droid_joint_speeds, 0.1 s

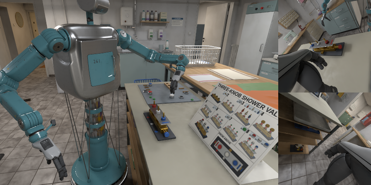R joints -28 48 9 102 45 -36 4, 331 -461 798, 0 0 -100, 100 0 0, 96, tips 15 -12 123, 21 106 124, 4 106 125. L joints 39 52 -31 79 94 -82 -72, 462 344 939, -1 0 -100, -17 98 0, 62, tips 15 -8 124, 23 -85 125, 7 -85 125. Torso joints 378. Base. Camera 915 -680 1337, -56 75 -36, 80 60 1

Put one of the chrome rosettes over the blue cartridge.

[-0.02, 0.01, 0.02, 0.03, 0.00, -0.02, 0.01, 0.00, 0.000, 0.000, 0.000, 0.000, 0.000, 0.000, 0.000, 0.000, 0.000, -0.22, 0.45, -0.01, -0.25, 0.34, 0.45, 0.01, 0.36, 0.000, 0.000, 0.000, 0.000, 0.000, 0.000, 0.000, 0.000, 0.000, -0.008, 0.000, 0.000, 0.00]
